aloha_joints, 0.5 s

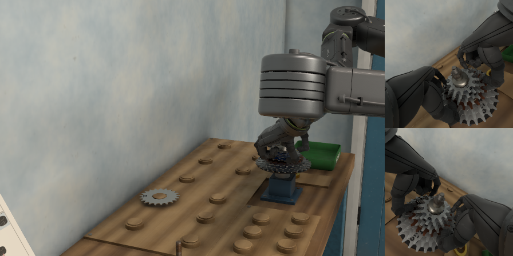R joints 106 35 -114 137 46 -68 119, 412 -29 89, -1 26 -97, 100 2 0, 27, tips 12 12 90, 13 68 91, 6 37 62, -8 33 55, -18 33 50. L joints 103 42 -112 136 47 -60 104, 416 39 90, -5 -26 -96, -98 19 0, 28, tips 11 -12 90, 13 -67 92, 5 -37 62, -8 -34 55, -18 -33 50. Torso joints 689. Base. Camera 155 1147 498, 37 -88 -28, -92 -39 -1
[1.801, 0.732, -1.952, 2.374, 0.813, -1.053, 1.807, 0.34, 0.011, -0.012, 0.090, 0.013, -0.067, 0.092, 0.005, -0.037, 0.062, -0.008, -0.034, 0.055, -0.018, -0.033, 0.050, 1.846, 0.611, -1.988, 2.390, 0.800, -1.196, 2.076, 0.34, 0.012, 0.012, 0.090, 0.013, 0.068, 0.091, 0.006, 0.037, 0.062, -0.008, 0.033, 0.055, -0.018, 0.033, 0.050, 0.689, 0.000, 0.000, 0.000]

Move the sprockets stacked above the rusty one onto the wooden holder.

[1.806, 0.719, -1.939, 2.380, 0.816, -1.069, 1.819, 0.33, 0.014, -0.013, 0.090, 0.013, -0.066, 0.091, 0.006, -0.037, 0.062, -0.008, -0.034, 0.055, -0.018, -0.033, 0.049, 1.852, 0.596, -1.975, 2.389, 0.810, -1.208, 2.080, 0.15, 0.013, 0.016, 0.090, 0.014, 0.062, 0.090, 0.006, 0.037, 0.059, -0.008, 0.033, 0.053, -0.018, 0.033, 0.048, 0.689, 0.000, 0.000, 0.000]
